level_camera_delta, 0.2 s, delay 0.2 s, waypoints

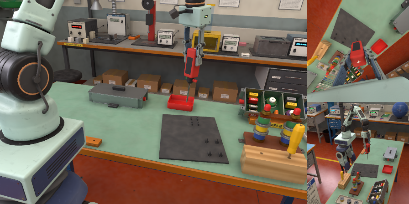R 154 228 825, 8 99 7, -66 0 75, 41. Base. Camera 555, 1 45 89, 100 -3 0

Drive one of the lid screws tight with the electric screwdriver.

R427498574502464501488 B500500500
